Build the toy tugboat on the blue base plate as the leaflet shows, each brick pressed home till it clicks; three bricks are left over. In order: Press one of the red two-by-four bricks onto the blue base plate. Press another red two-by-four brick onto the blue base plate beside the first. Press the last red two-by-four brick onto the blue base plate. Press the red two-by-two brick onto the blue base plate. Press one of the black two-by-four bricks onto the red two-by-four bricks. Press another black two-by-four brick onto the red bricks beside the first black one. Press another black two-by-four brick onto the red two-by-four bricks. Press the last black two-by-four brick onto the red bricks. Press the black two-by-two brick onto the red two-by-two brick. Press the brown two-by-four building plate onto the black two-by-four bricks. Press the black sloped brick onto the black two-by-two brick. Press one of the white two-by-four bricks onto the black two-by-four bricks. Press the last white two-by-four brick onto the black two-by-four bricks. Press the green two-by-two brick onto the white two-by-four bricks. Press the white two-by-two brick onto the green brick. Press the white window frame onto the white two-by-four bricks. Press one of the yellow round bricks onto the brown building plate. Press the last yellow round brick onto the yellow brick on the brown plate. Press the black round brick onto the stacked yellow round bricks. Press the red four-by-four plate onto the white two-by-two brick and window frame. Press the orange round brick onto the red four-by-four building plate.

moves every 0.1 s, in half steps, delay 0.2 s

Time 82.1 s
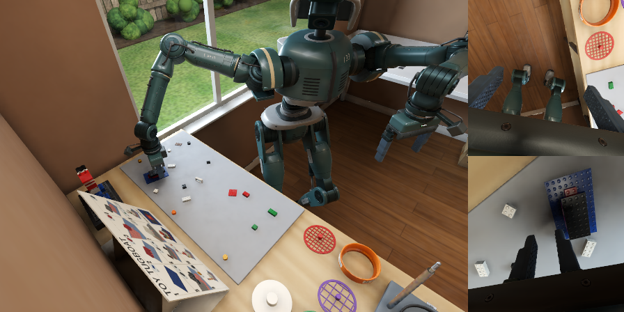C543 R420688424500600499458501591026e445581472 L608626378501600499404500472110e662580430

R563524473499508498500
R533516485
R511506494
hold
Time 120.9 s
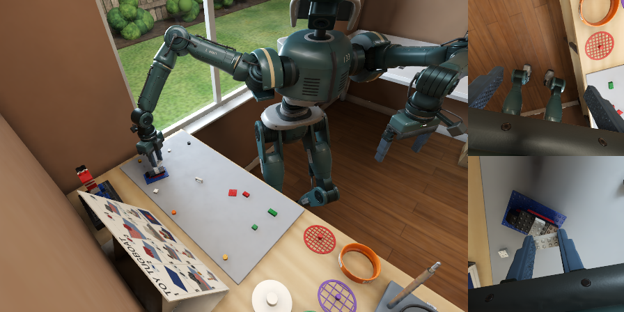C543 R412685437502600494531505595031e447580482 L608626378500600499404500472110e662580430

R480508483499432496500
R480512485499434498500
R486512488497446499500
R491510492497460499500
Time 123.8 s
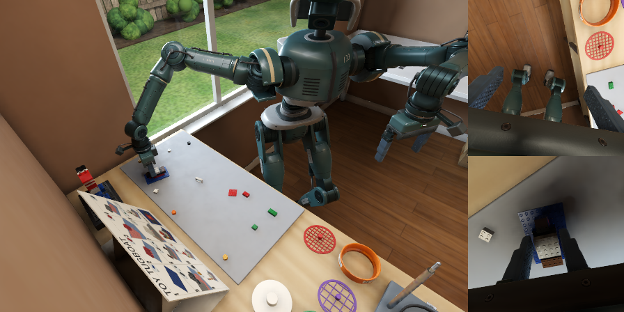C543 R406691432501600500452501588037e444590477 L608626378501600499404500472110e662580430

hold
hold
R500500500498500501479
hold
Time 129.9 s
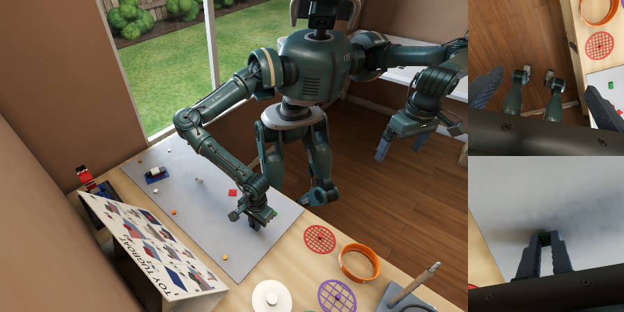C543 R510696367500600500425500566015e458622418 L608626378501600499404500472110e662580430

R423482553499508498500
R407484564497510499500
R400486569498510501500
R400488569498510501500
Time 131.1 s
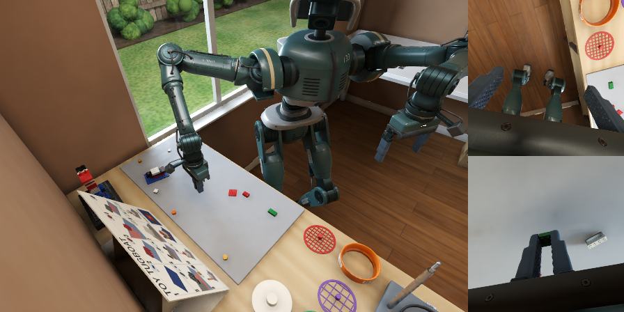C543 R457686403500600494439504579015e443586465 L608626378500600499404500472110e662580430

R400498567498510501500e511494558
R400500567498510501500
R399504569496510501500
R402506566496510501500
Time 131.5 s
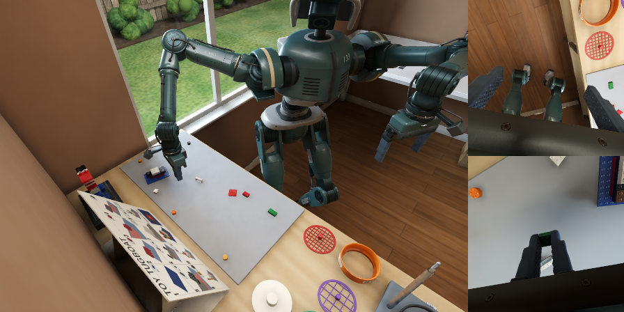C543 R435685418499600492445506583015e446581478 L608626378500600499404500472110e662580430

R419510554498508501500
R440510541501506502500
R467508521
R490502508
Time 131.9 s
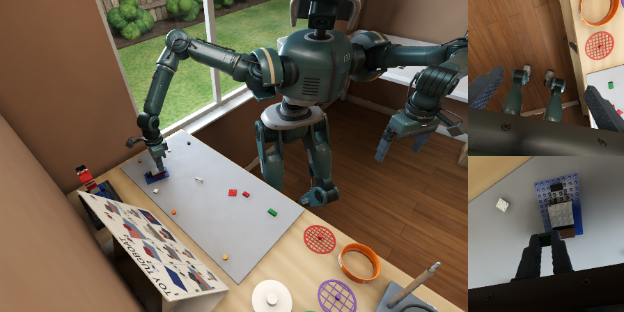C543 R415686432498599490451508587015e447584486 L608626378500600499404500472110e662580430

R500500500500500500500
hold
hold
R500506500
R499510498
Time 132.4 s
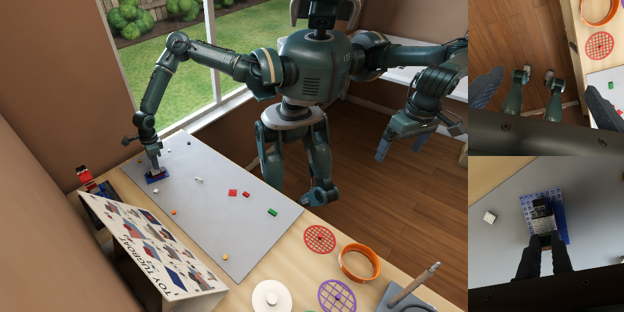C543 R411687434497599490452508587015e447585487 L608626378500600499404500472110e662580430

R499510498
R499508498
R497506499
R494504496
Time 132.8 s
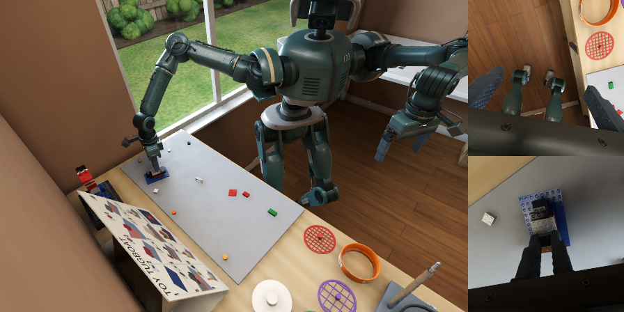C543 R411689434497599490452508588015e447586486 L608626378501600499404500472110e662580430

R496502495
R500502494
R503502495504500501500
R503502495510500499500
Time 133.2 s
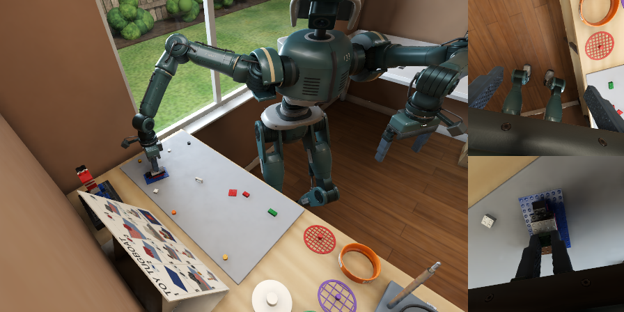C543 R410689434497599490452507588015e446587485 L608626378500600499404500472110e662580430

R501504497511500496500
R500504500511500496500
R501508502508500498500
R501514502
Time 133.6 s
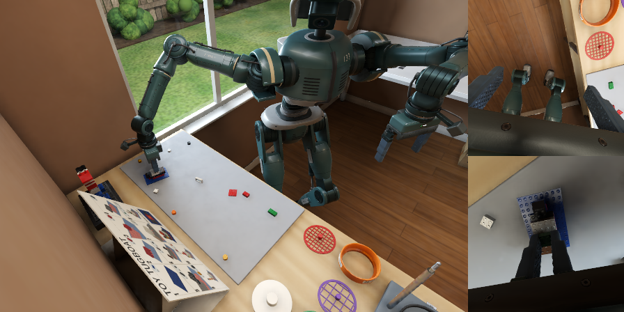C543 R410690433498600496452503588015e445586482 L608626378500600499404500472110e662580430

R503522503501498497500
R503526503
R503526503
hold
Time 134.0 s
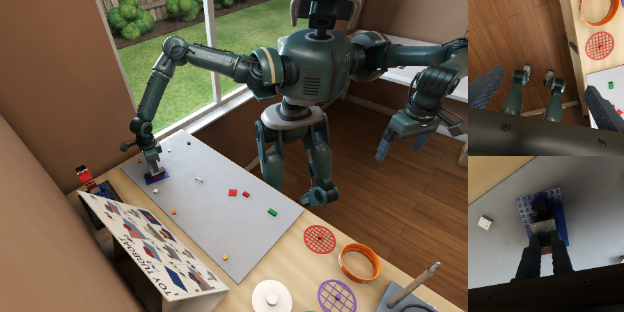C543 R410690433499600499452501588015e445587480 L609626378500600499404500472110e662580430

hold
R503514501502500499500
R500504500500500500510
R499500498500500500506
hold
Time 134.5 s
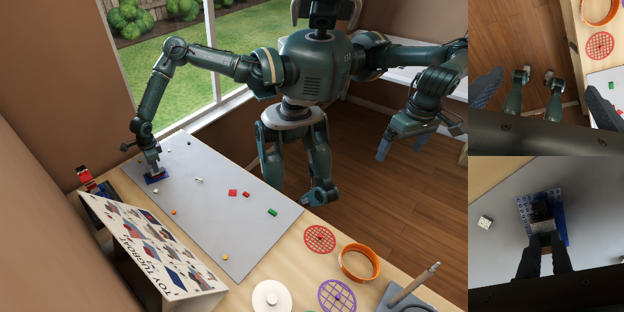C543 R410690433499600499452500588015e445587480 L609627378500600499404500472110e662580430

hold
R499498503
R501486502
R501474497499498498500
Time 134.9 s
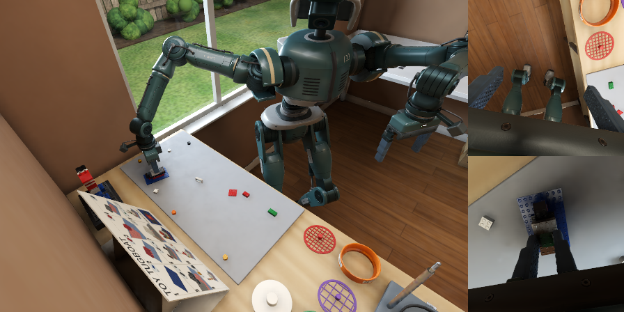C543 R410690433499600499452500588021e445587480 L608626378500600499404500472110e662580430

R503472482499484498500
R505482463502468499505
R507498443502452499500
R509514432500442500500
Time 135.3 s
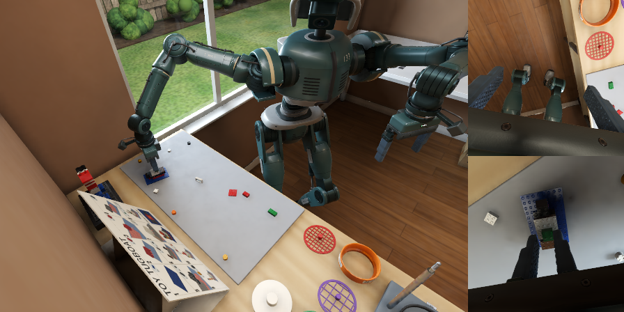C543 R411686432500600499448501586021e445585481 L608626378500600499404500472110e662580430

R510528429500438500500
R510536434500438500500
R508536447500448500500
R505528463500462500500
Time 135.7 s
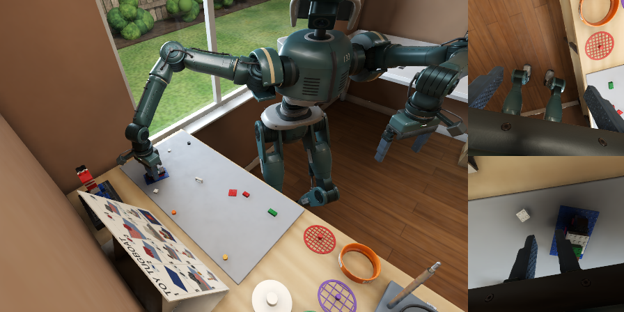C543 R412688418500600500419500559026e443590472 L608626378501600499404500472110e662580430

R503516482500478500500
hold
hold
R500500500
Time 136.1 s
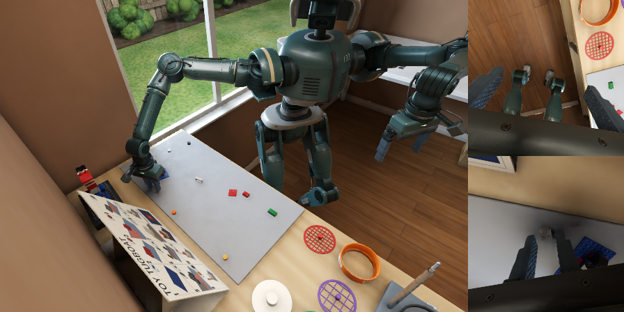C543 R414694410500600500405500532026e441595464 L608626378501600499404500472110e662580430

hold
hold
R501512502
R501524502
R501522502
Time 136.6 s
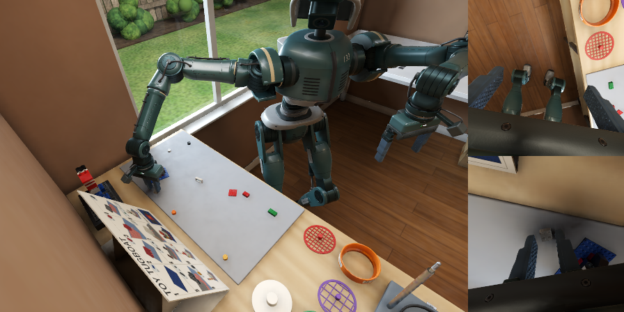C543 R413694410500600500405500532026e441595464 L608626378501600499404500472110e662580430

R500512500500502500474
hold
R500502500
hold
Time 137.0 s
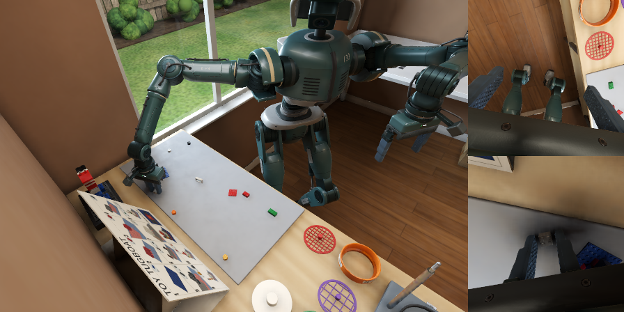C543 R414698410500600500406500533022e441597463 L608626378501600499404500472110e662580430

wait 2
R500498500
R500482500
R501464502500502500500
R499460515499516503500
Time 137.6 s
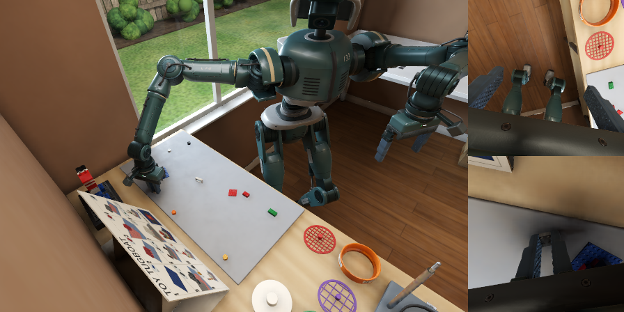C543 R414697410500600500406500533015e441596463 L608626378501600499404500472110e662580430

R497464530497532505500e506476544
R495464548498548507500e509472554
R492462559498558507500e514464554
R491468570498564507500
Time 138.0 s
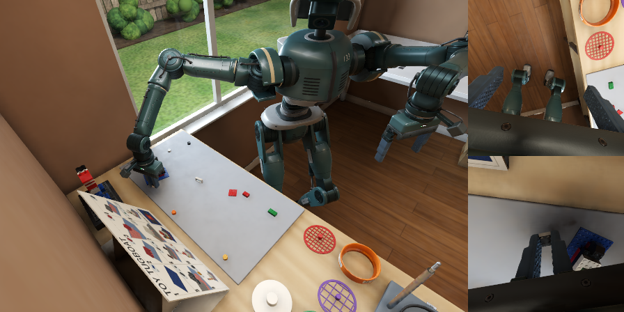C543 R413690413498600499410499544015e442592469 L608627378501600499404500472110e662580430

R492480572500562506500
R494496559500552506500
R495510544502538506500
R497510524501520504500
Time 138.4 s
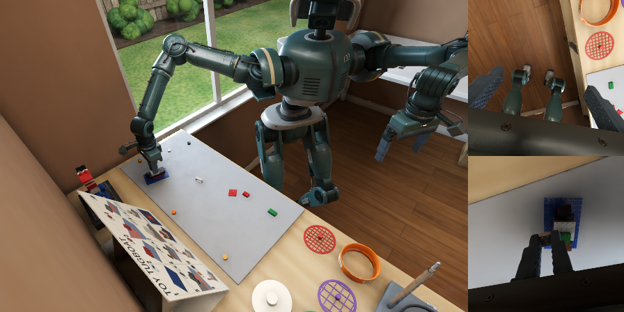C543 R412683427493600500438496578015e445584480 L608626378500600499404500472110e662580430

hold
hold
R499500498500500500500
hold
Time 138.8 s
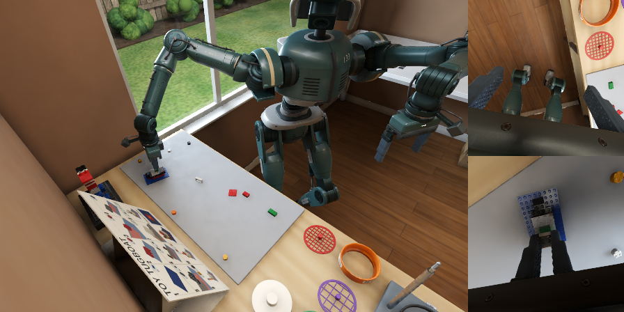C543 R411685433490599502453494588015e446582481 L608626378501600499404500472110e662580430

hold
hold
R500506500
R498512501
R497512499
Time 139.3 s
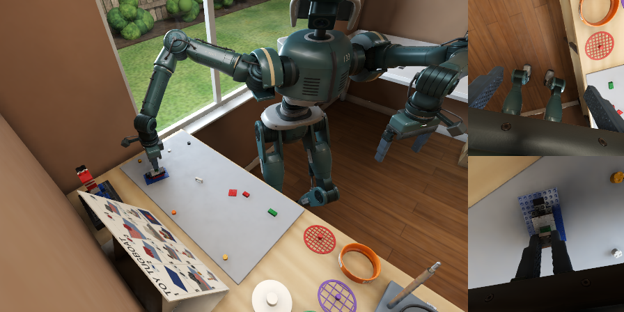C543 R411685433490599502453494588015e446582481 L608626378501600499404500472110e662580430

R499508498499500498500
R497504499
R493502498
R494502500
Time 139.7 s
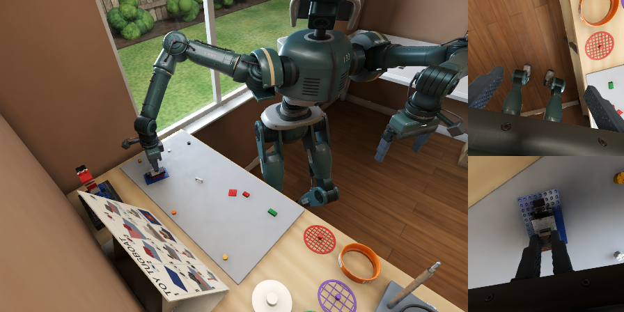C543 R411687433491600502453494588015e446583480 L608626378501600499404500472110e662580430

R495504504
R496504506499500496500
R496504506499500490500
R498504501496500487500
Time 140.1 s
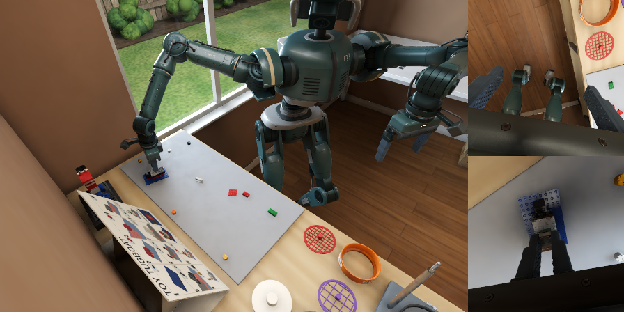C543 R410687433491600501453495588015e446584480 L608626378500600499404500472110e662580430

R499506498496500489500
R502510499
R504516499
R504522499501500497500
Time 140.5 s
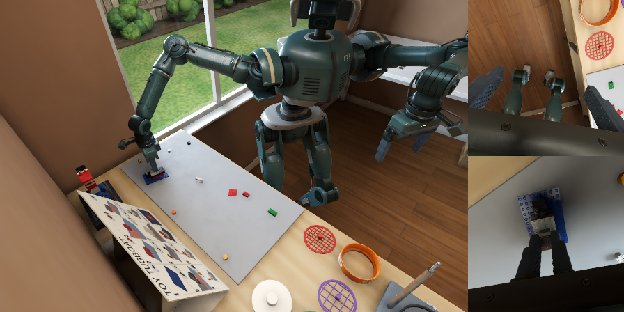C543 R410687433500600499453501588015e445587482 L608626378500600499404500472110e662580430

R506526500
R506528500
hold
hold
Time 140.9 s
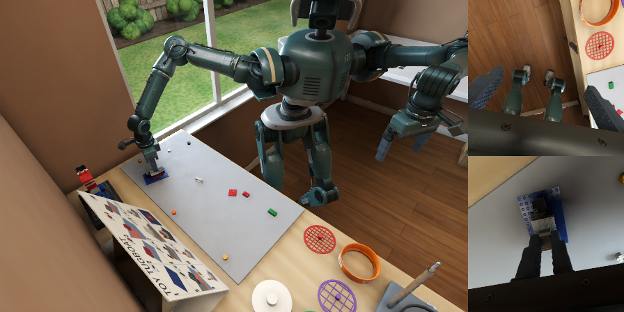C543 R410687433500600499453501588015e445587481 L609626378500600499404500472110e662580430

R504514499501500497500
R502504499500500500510
R500502500500500500506
R500494500
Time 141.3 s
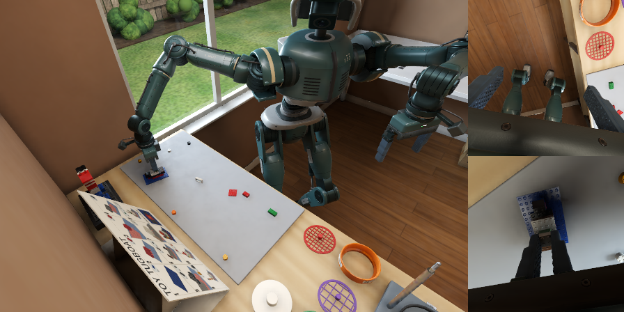C543 R410688433500600499453501588016e445587482 L608627378500600499404500472110e662580430

R500482500
R504474499500498500500
R528474495499490498500
R557482488501480497521
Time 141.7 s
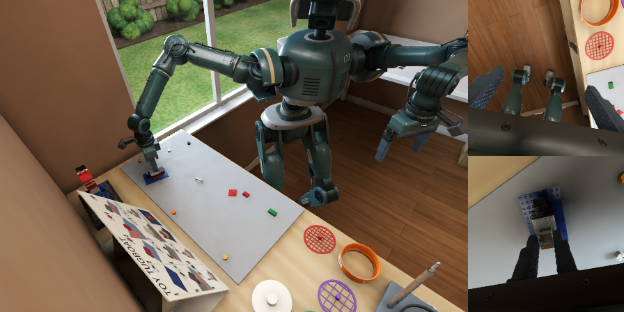C543 R410686433499600499453501588021e445586482 L608626378501600499404500472110e662580430

R580492482502472499500
R597504476500466500500
R604514476500464500500
R606520476500462500500e497496484
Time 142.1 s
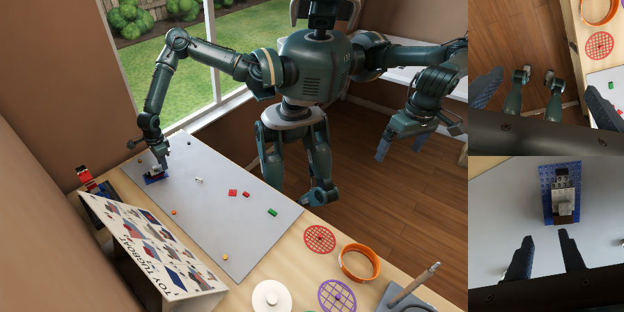C543 R423682430500600500439500579038e447582484 L608626378501600499404500472110e662580430

R604526476500464500500
R597530476499466498500
R580530482501470497500
R559526487500478500500
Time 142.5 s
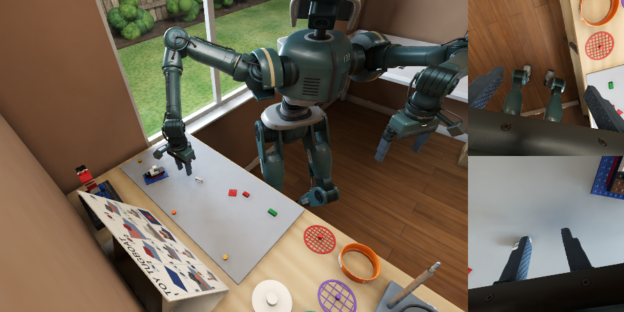C543 R445687425500600499420500560042e447580480 L608626378501600499404500472110e662580430

R534516493500488500500
hold
hold
hold
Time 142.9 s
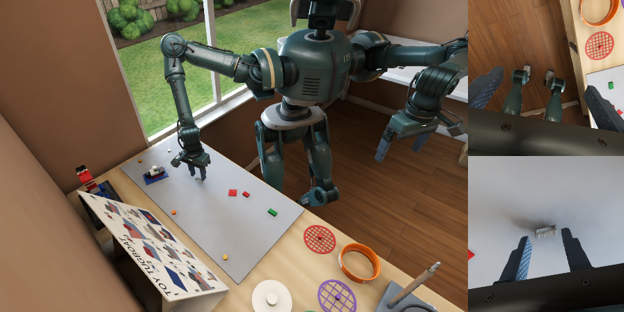C543 R456692423500600500413500548042e445582473 L608626378501600499404500472110e662580430

hold
hold
R497518499
R497532499
R499528498
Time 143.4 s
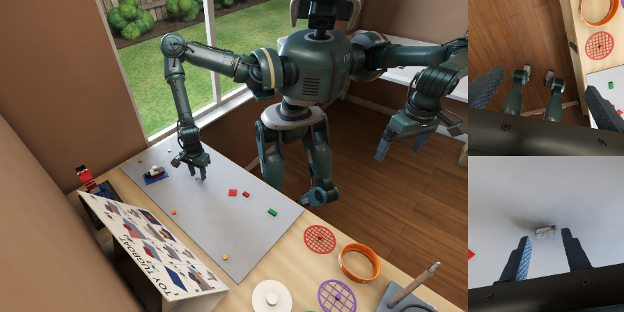C543 R456692423500600500413500549042e445582473 L608626378501600499404500472110e662580430

R500516500500500500460
R500506500500500500460
R501502502500500500463
hold
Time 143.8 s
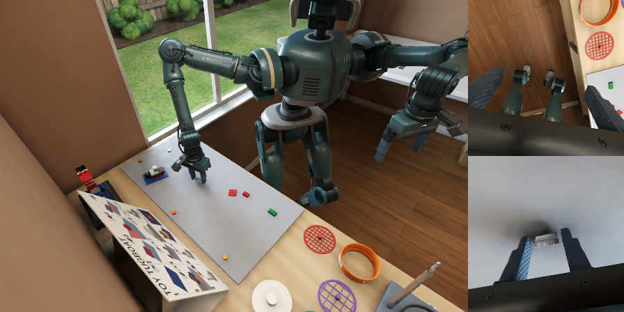C543 R456697422500600500413500549037e444585470 L608626378501600499404500472110e662580430

R500496500
R500480500
R496464501500502500500e507488529
R472460503503510501500
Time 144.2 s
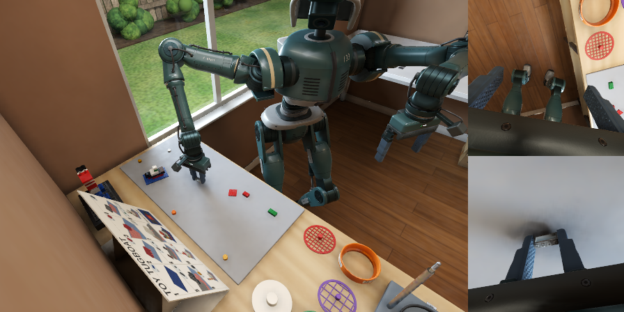C543 R456696422500600500413500549031e444584471 L608626378501600499404500472110e662580430

R442464509503520501500
R414464514504528501500
R396460515506534500500
R387462516506536500500e503502522
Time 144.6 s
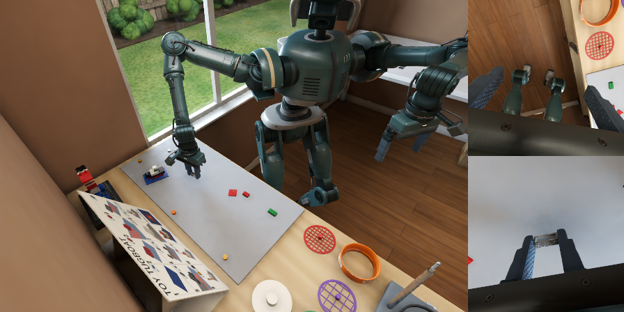C543 R447688424500600501418499557031e446580478 L608626378500600499404500472110e662580430

R385470517504536501500
R382480518506536500500
R385492517506534500500
R408506514504530501500
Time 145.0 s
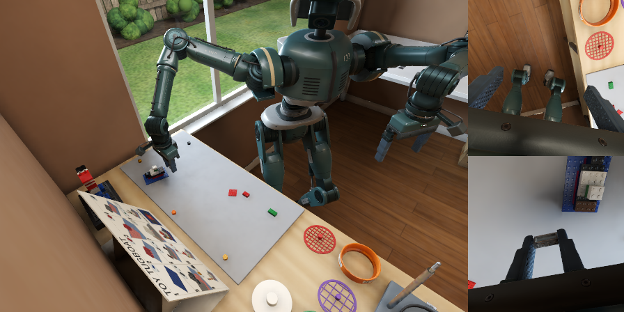C543 R426681427501600505433497574031e446581480 L608626378500600499404500472110e662580430

R432516512505522503500
R464514506503512503500
R488506502
hold
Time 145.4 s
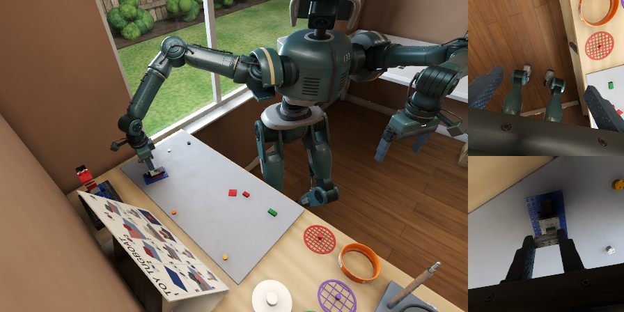C543 R407682430503600508451494587031e444586475 L608626378500600499404500472110e662580430

hold
hold
R499510498
R500520500499500498500
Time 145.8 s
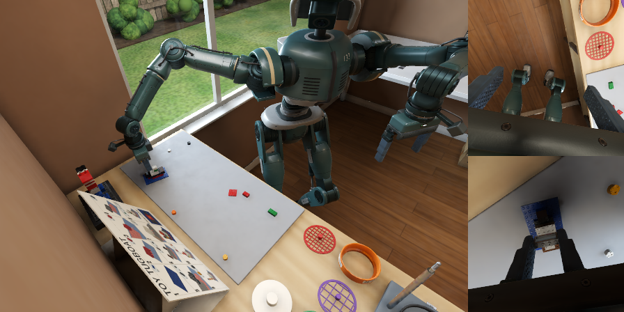C543 R405682430502600509453494588031e444587474 L608626378500600499404500472110e662580430

R500526500
R500524500
R499518498
R500512500
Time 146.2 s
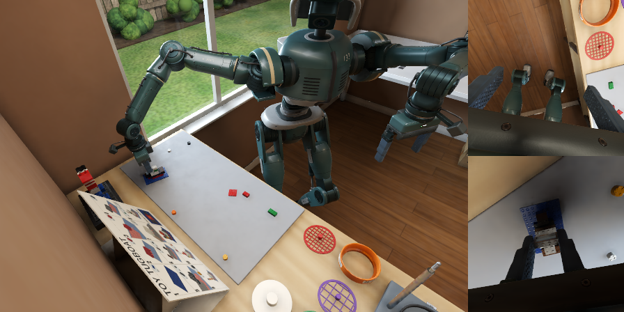C543 R405686430503600509453494588031e443589473 L608626378501600499404500472110e662580430

R504504501
R508502504
R504502505
R500502506
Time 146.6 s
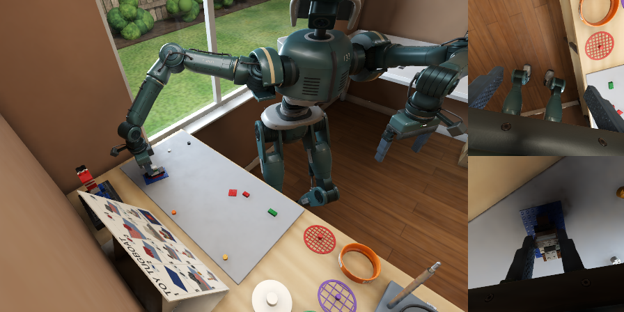C543 R405688430503600508453494588031e443590472 L608626378500600499404500472110e662580430

R498502507496500501500
R500504506490500503500
R501502502489500504500
R500504500489500504500
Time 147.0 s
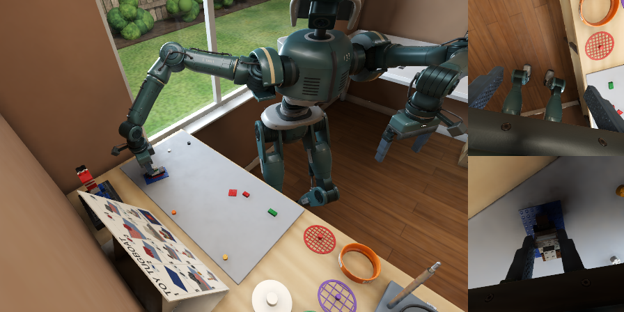C543 R405689431502600506453496588031e443589475 L608627378501600499404500472110e662580430

R500508500
R500514500
R502520499
R502526499
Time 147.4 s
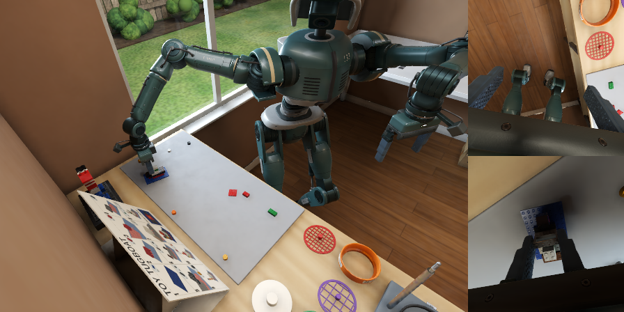C543 R406689431500600499453501588031e444589478 L609626378500600499404500472110e662580430

R502526499
R502526499501498497500
hold
hold
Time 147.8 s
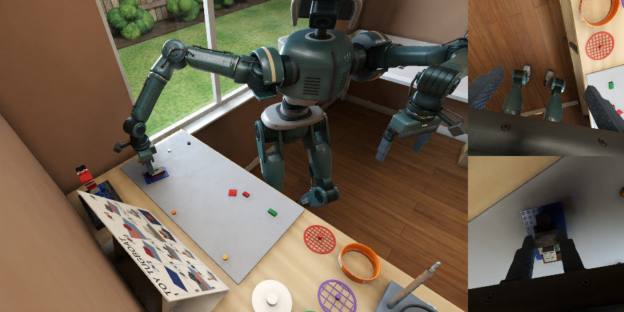C543 R406689431500600499453501588031e444589477 L609627378500600499404500472110e662580430

R502514499500500500500
R500504500500500500510
R500502500500500500506
hold
hold
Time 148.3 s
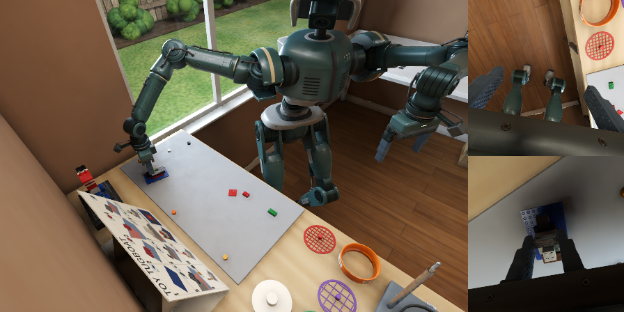C543 R406689431500600499453501588032e444589478 L608627378500600499404500472110e662580430

R500496500
R500478500
R503462497502498499500
R522466476502496499500
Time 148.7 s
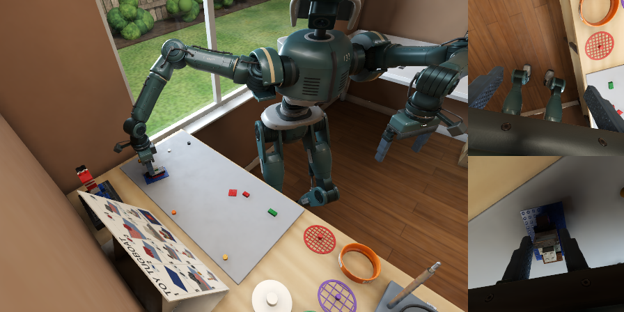C543 R406689431500600499453501588037e444588478 L608626378501600499404500472110e662580430

R543482450500494500489
R562494427500490500500
R574498412500488500500
R581502408500488500500e491512454
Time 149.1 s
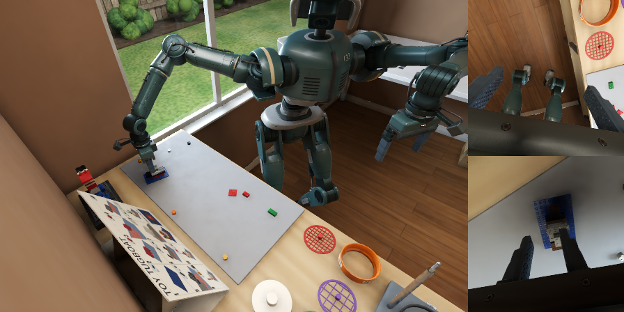C543 R410683426500600499450500587032e445585478 L608626378501600499404500472110e662580430

R583506407499488498500e490522451
R581508408499488498500e490528444
R581508406500488500500
R579510407500488500500
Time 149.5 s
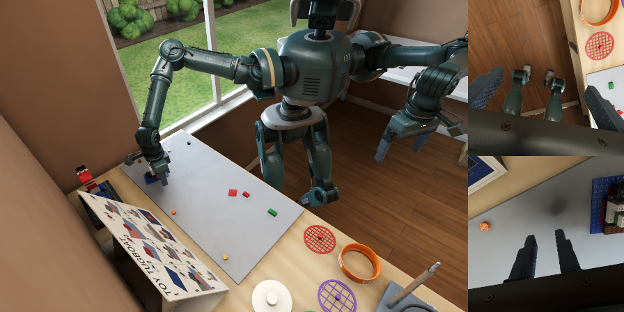C543 R429683405500600499442501581026e443588465 L608626378501600499404500472110e662580430

R579510409500488500500
R581512408500488500500
R581512406500488500500
R581514406500488500500
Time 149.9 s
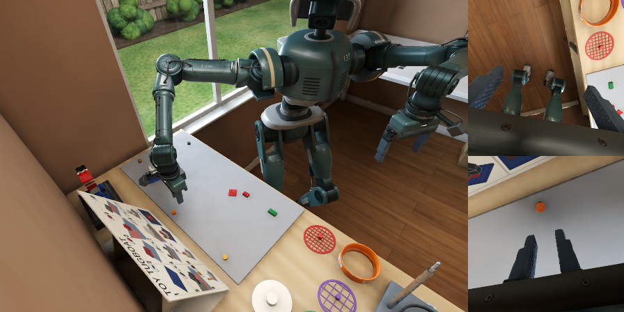C543 R444685387500600500436500577026e442594454 L608626378501600499404500472110e662580430

R581514406500488500500
R579516409498488501500
R579516409498488501500
R579520409500488500500
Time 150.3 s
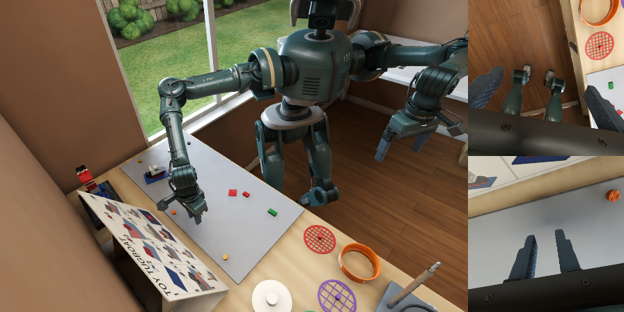C543 R461687367500600501429500571026e446607436 L608626378501600499404500472110e662580430

R576520412500490500500e562542414
R565520428500490500500
R547516445498492501500
R524512471
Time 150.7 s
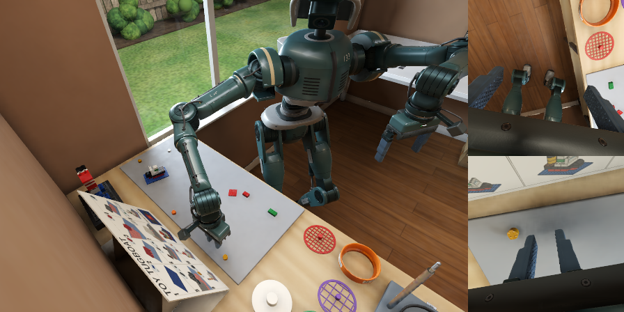C543 R478691348500600501424500565026e457619418 L608627378501600499404500472110e662580430

hold
R500500500
hold
hold
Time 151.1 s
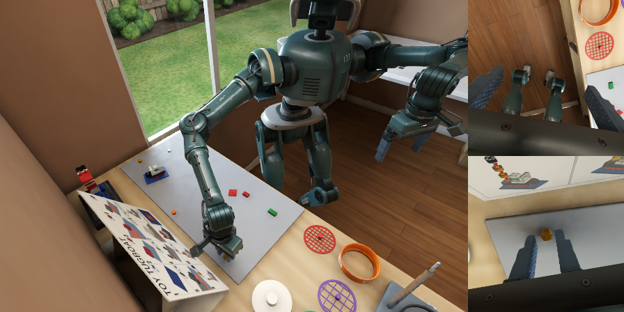C543 R485694340500600500422500562026e464622410 L608626378501600499404500472110e662580430

hold
hold
R500512500
R499522503
R499520503
